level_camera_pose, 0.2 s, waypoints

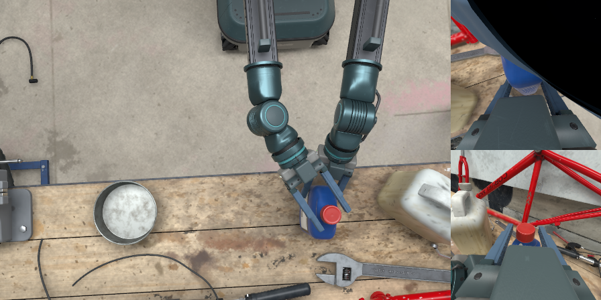R 212 915 -63, 56 20 -80, -82 0 -57, 56. L 214 1043 -25, -14 74 -66, -98 0 21, 58. Camera 1135, 0 100 8, 100 0 0
R553729234556520420418500443056 L553761244486574434402500521058

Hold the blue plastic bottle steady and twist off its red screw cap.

R553729234546520414412499453056 L554761244486574434402500521048
